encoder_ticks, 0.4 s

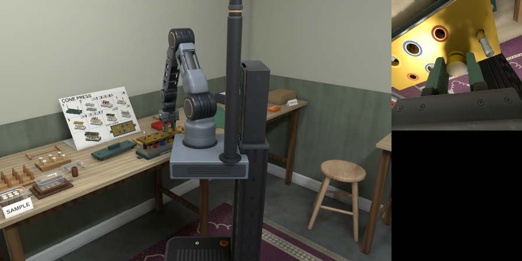R joints 62 27 128 0 24 0, 224 -306 119, 0 0 -100, -88 -48 0, 31. Torso joints 547. Base. Camera 59 1339 733, 1 -93 -35, -100 -1 -1
2751,2354,3510,2050,2325,2045,31,547,0,0,2048

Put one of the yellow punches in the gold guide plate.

2751,2374,3508,2050,2306,2044,0,547,0,0,2048
